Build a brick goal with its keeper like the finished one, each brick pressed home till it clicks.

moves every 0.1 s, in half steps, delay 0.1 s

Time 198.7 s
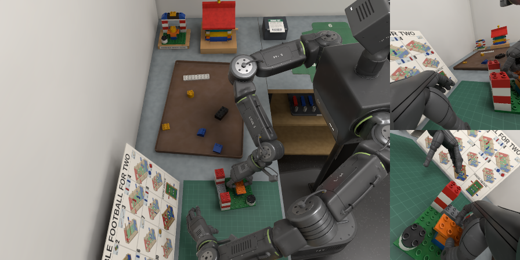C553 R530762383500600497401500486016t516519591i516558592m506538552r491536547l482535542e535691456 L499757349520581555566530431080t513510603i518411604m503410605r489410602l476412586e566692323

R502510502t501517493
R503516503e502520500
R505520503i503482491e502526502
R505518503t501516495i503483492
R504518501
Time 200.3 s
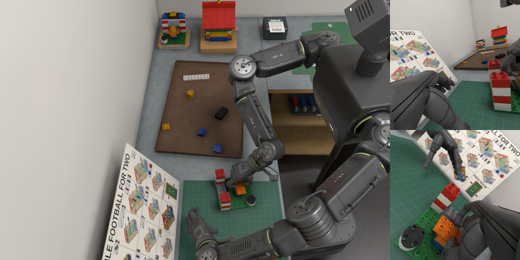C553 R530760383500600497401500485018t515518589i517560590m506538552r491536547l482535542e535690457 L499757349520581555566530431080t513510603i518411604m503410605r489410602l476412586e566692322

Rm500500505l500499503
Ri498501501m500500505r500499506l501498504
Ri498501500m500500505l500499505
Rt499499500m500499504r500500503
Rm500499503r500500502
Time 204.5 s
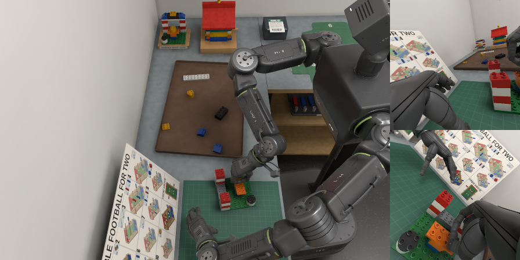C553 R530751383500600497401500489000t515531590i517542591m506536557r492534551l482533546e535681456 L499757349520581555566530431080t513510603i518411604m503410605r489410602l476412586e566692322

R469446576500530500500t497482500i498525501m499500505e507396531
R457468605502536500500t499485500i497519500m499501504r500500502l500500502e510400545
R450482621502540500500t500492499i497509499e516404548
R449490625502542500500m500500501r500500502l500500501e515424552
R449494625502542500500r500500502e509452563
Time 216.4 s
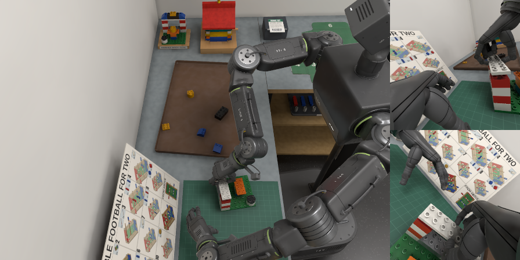C553 R514752380501600499401500488016t514518591i516557592m505537553r491535547l482535543e535682455 L499757349520581555566530431080t513510603i518411604m503410605r489410602l476412586e566692322

R500506502e498520502
R502504502
hold
hold
hold
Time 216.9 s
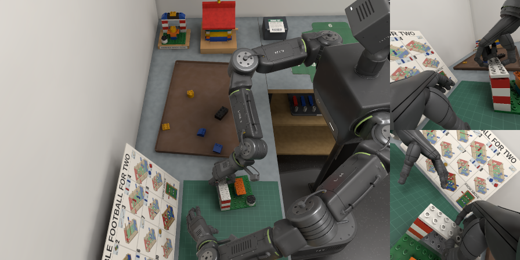C553 R514753380500600498401500489016t514518591i516558592m505537553r491535547l482535543e535684456 L499757349520581555566530431080t513510603i518411604m503410605r489410602l476412586e566692323

R500498502
hold
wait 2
Rt501513495i501485493r500501499
R502502502t500506498i500494498r500501500
R503504503t500499500i501500500r500499500
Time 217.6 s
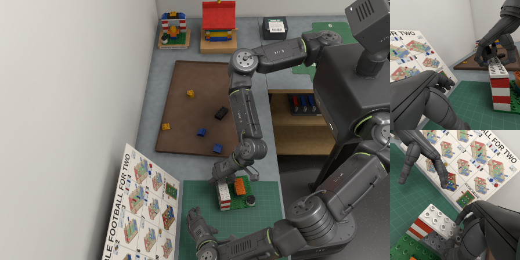C553 R514752380500600498401500489016t514518591i515558592m505537553r491536547l482535543e535684456 L499757349520581555566530431080t513510603i518411604m503410605r489410602l476412586e566692322

Ri501501500r500499500
Rt500497500i500502500
Rt500497500i500502500
Rt499495500i499505500r500500501
Rt498494500i498508500m500499504r500498502l500499501
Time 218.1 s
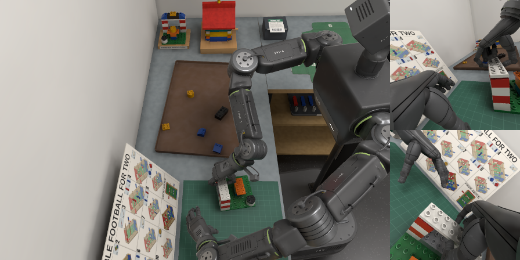C553 R514753380500600498401500489022t514515591i516561592m505537553r491535547l482535543e535684456 L499757349520581555566530431080t513510603i518411604m503410605r489410602l476412586e566692322

Rt499497499i498506499m500500505r500499505l500498505
Rm500500505l500499503
Ri499501500m500500505r500500503l500500504
Ri499500500m500500505r500500502l501499503
Rr500500502l501499503
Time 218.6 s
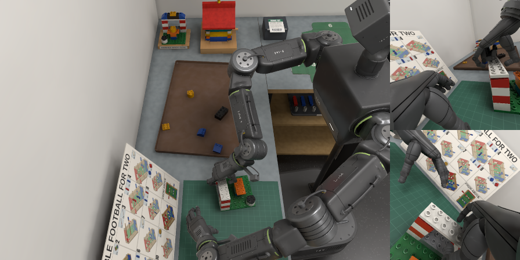C553 R514753380500600498401500489028t513512590i513567592m505537560r492533552l482534548e535684456 L499757349520581555566530431080t513510603i518411604m503410605r489410602l476412586e566692322

R502492502m500500502
R502484502r500500502l500500501
R502472502l500500501
R500466502e500474502
R500472502e502474498
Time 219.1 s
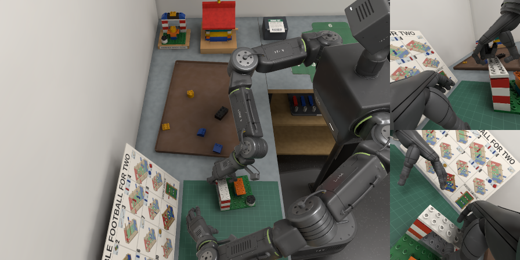C553 R514749380500600498401500489028t513512590i513567591m505537562r492533555l482533550e535682456 L499757349520581555566530431080t513510603i518411604m503410605r489410602l476412586e566691322

R500484502e502484498
Re501496496
hold
hold
hold
R503498503t500499502i500502503
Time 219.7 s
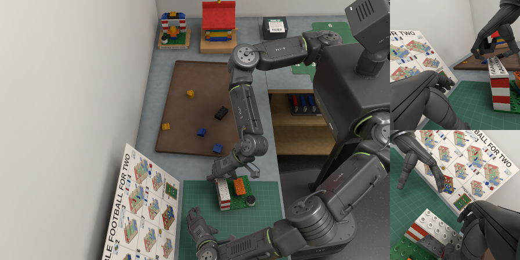C553 R514748380500600498401500489028t513512590i513567591m505537562r492533555l482533550e535679456 L499757349520581555566530431080t513510603i518411604m503410605r489410602l476412586e566691323

Rt502495509i499508510
Rt501487513i499516513
Rt500482511i500517509
Rt500484505i501512502
Rt499491500
Rt499496499
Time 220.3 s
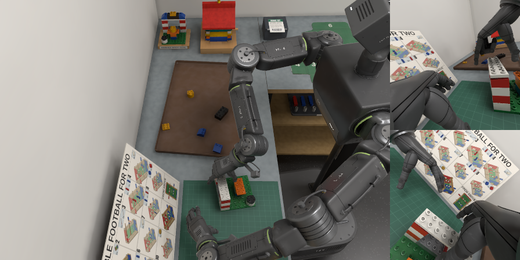C553 R514748380500600498401500489056t514494604i512587604m505537562r492533555l482533550e535679456 L499757349520581555566530431080t513510603i518411604m503410605r489410602l476412586e566691323

hold
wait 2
R498488502t500501500i500495501
R492480500t500507501i500488501
R469484498t500511501i500483501
R450496496t500515501
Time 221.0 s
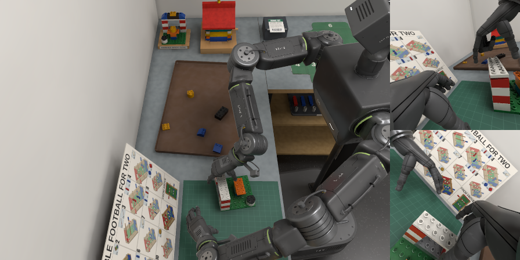C553 R512745380500600498401500489048t513496604i513577605m505537562r492533555l482533550e535678457 L499757349520581555566530431080t513510603i518411604m503410605r489410602l476412586e566691323

R456508497t500512500e499528496
R477512499i500492500e498532502
Rt500502500i500499500
Rt500501500
hold
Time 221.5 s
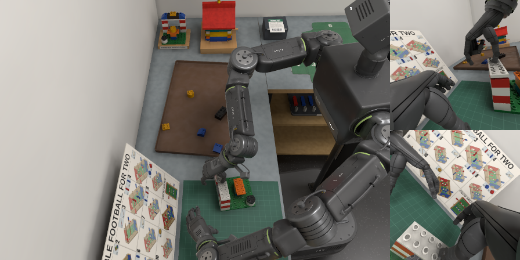C553 R506747379501600498401500489033t513507604i513568605m505537562r492533555l482533550e535683457 L499757349520581555566530431080t513510603i518411604m503410605r489410602l476412586e566691323

R502502502
R502512502
R502522502
R503530503e501530496
R503540503t500501500e502536498
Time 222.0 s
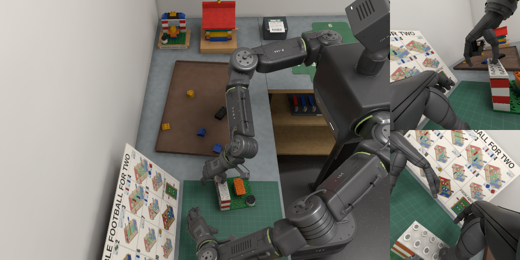C553 R507748379501600498401501489033t513507604i513570605m505537562r492533555l482533550e535684456 L500757349520581555566530431080t513510603i518411604m503410605r489410602l476412586e566691323

R501540504
Rt499500501
hold
R500530502
R501502504t499500502e500492498
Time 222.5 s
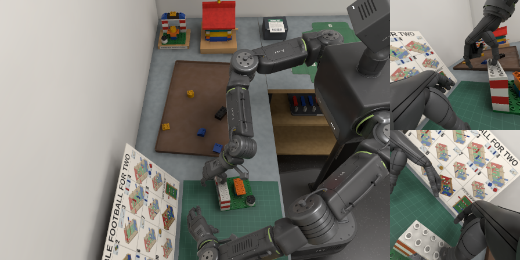C553 R507749379503600497401503489033t513508603i513570605m505537562r492533555l482533550e535686457 L500757349520581555566530431080t513510603i518411604m503410605r489410602l476412586e565692323

R501474504e501462496
R503468503e502456498
Re502468498
hold
R503494503
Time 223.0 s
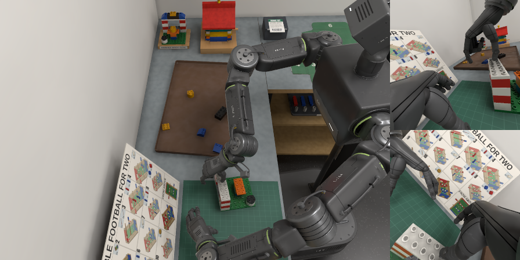C553 R507745379501600498401501489033t512508605i513570605m505537562r492533555l482533550e535680456 L499757349520581555566530431080t513510603i518411604m503410605r489410602l476412586e566691322

Rt501500499
hold
hold
R499490535e496476528
R492482569500498500500e492458557
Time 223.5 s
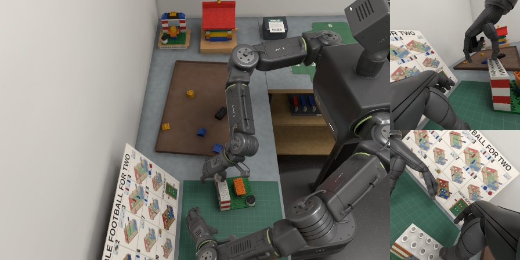C553 R506745380500600498401500489032t513508604i513570605m505537562r492533555l482533550e535679457 L499757349520581555566530431080t513510603i518411604m503410605r489410602l476412586e566691322

R487476603500496500500e489456592
R484474618e493466610
R485474624502496500500e499474619
R484472626502496500500e507474621
R486472626502494500500e516478621
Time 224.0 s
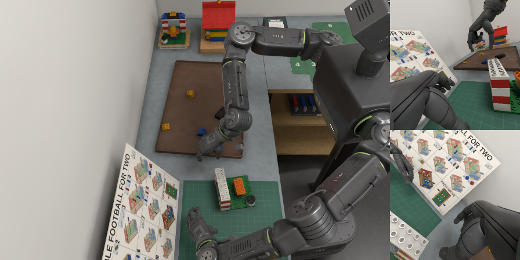C553 R503740402500600498401500486032t513508604i513570605m505537562r492533555l482533550e533672476 L499757349520581555566530431080t513510603i518411604m503410605r489410602l476412586e566692322

R484474628e525478619
R484480628502496500500e532496622
R484486628502496500500
R484492628502494500500
R484498628
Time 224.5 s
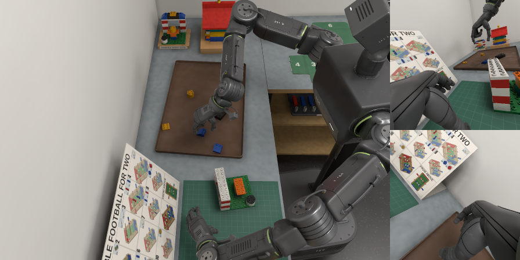C553 R499735430500600499402500483032t513508604i513570605m505537562r492533555l482533550e539669503 L499757349520581555566530431080t513510603i518411604m503410605r489410602l476412586e566692322

R484508628502496500500
R484516626502496500500e561518593
R483524624500496500500e563516583
R485530622500496500500
R487538619500496500500
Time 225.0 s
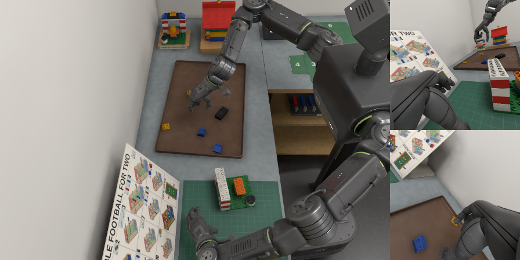C553 R495739461500600499402500478032t513508604i513570605m505537562r492533555l482533550e555673530 L499757349520581555566530431080t513510603i518411604m503410605r489410602l476412586e566692322

R487544619502496500500
R486548617502494500500
R486548617
R486550616502496502500
R486548616500496502500
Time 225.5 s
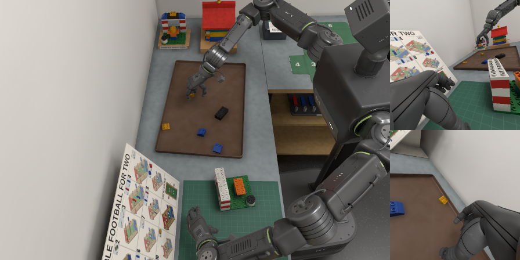C553 R491749484501600499403500475032t513508604i513570605m505537562r492533555l482533550e565679539 L499757349520581555566530431080t513510603i518411604m503410605r489410602l476412586e566692323

R486546609500496502500
R488540599500496502500
R492534577
R494524557
R496512531
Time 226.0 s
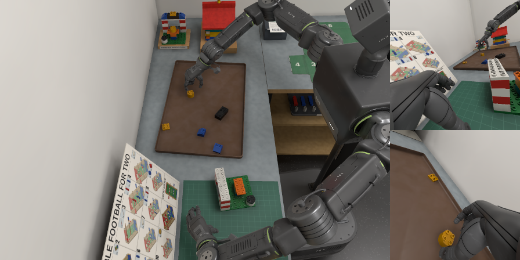C553 R488759507500600499404500472032t513508604i513570605m505537562r492533555l482533550e572684544 L499757350520581555566530431080t513510603i518411604m503410605r489410602l476412586e566692323

R501504514
hold
R502498500
hold
R500500498t500504500i500497500
R491516494t500506500i500494500
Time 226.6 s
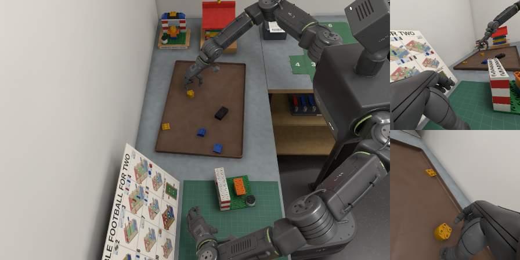C553 R488759509500600500404500472032t513508604i513570605m505537562r492533555l482533550e572684544 L499757350520581555566530431080t513510603i518411604m503410605r489410602l476412586e566692323

R481534490
R482544492t500505500i500495500
R487542495t500504500i500495500
R495528497t500504500
Ri500496500
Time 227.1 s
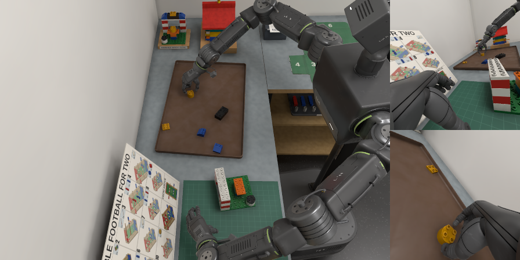C553 R484766508500600500404500472022t513515604i513563605m505537562r492533555l482533550e567686541 L499757350520581555566530431080t513510603i518411604m503410605r489410602l476412586e566692323

Rt500504500i500496500
R502494500i500496500
R502470500t499500500i499500500
R505444495t500504499i501495499l500500499
R515434464500502500500t500510498i501490498m500500497r500500498l500500498
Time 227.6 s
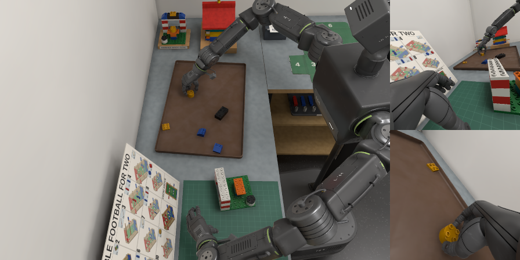C553 R484766508500600500404500472018t513518604i512560605m505537562r492533555l482533550e568685541 L499757350520581555566530431080t513510603i518411604m503410605r489410602l476412586e566692323

R528438429t501513497i502487497l501500498
R538446400r500500497l501501498
R542446389500504500500t501514497i501487497m500500497l501501498
R543446385t501513497r500500498
R543446385500504500500m500500497r500500498l500500498e466480476
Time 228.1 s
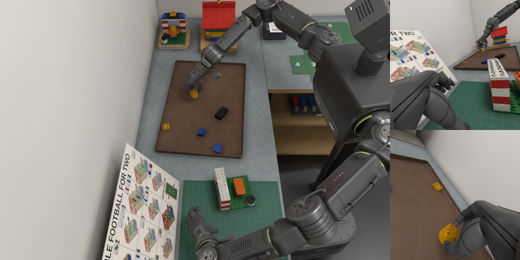C553 R491752490500600500403500474016t513519604i513558605m505537558r492533552l483534547e568683541 L499757349520581555566530431080t513510603i518411604m503410605r489410602l476412586e566692323

R543448385500504500500m500500497r500500498l500500498e459476472
R544448382e449474460
R544452382500504498500m500500498r500500498l500500498
R546456380
R546464380500504498500m500501498r500501498l500501498
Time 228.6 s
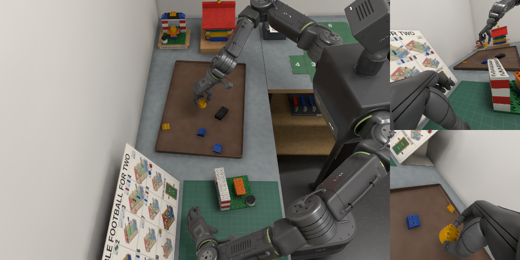C553 R500741464500600500403500477016t513519604i512558605m505537554r492533549l482534544e557678533 L499757349520581555566530431080t513510603i518411604m503410605r489410602l476412586e566692323

R546472378498504500500e430478423
R548482377e429478407
R547488375500504500500e428480395
R547496375r500501499e433468379
R547504374e442452363
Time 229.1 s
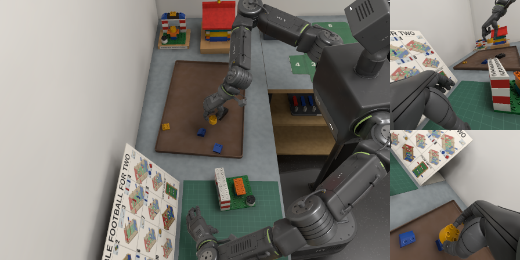C553 R509737440500600500402500480016t513519604i512558605m505538553r492534548l482535543e545674517 L499757349520581555566530431080t513510603i518411604m503410605r489410602l476412586e566692322

R547514375498504500500e457436346
R548520377e472440338
R548522379500504500500e486454337
R548524379500504500500e495476344
R546526380e502502354
